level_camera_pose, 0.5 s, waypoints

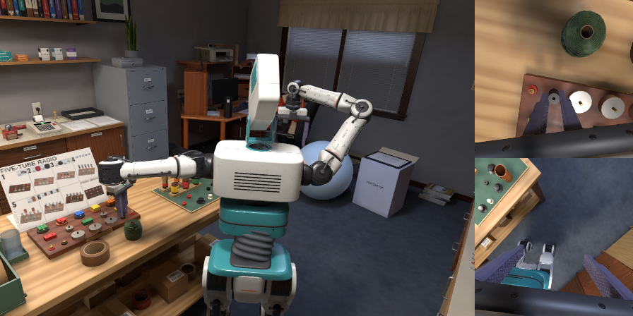R 268 478 1415, 0 100 0, 100 0 -5, 128. L -502 827 1293, 0 100 0, -35 0 -94, 23. Base. Camera 884, 2 37 93, 100 -5 0
R567619604500600500600500495128 L375707573500600500465500406023 B500500500

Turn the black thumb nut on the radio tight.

R567620604 L375707573500600500401500487018
